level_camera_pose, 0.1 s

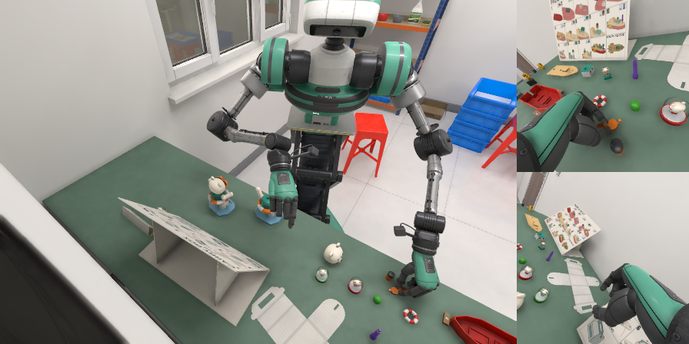R 72 582 425, 2 93 -37, 6 -37 -93, 18, tips 15 24 124, 15 70 125, 6 43 74, -10 40 66, -22 39 59. L 411 782 308, -32 95 -5, -14 0 99, 0, tips 14 -38 124, 16 -55 125, 7 -44 67, -10 -40 60, -21 -40 54. Base. Camera 1619, -2 68 73, 100 2 0
R518645356502593463506463407018t500500500i500500500m500500500r500500500l500500500 L603696327468595495486500599000t500500500i500500500m500500500r500500500l500500500 B500500500

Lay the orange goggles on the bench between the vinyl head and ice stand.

Ri500499500 L603695327t501487496i502512495m500500497r500499497l500500498
